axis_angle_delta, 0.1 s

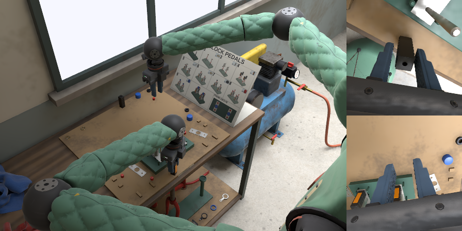R 895 -224 193, 0 0 -100, 0 -100 0, 27. L 645 -52 58, 0 0 -100, 25 -97 0, 32. Camera 86 550 1050, 51 -55 -66, -74 -67 -1

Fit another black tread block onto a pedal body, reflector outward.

right position: 0.0 0.0 0.0
left position: 0.0 0.0 0.0; gripper: 0.0
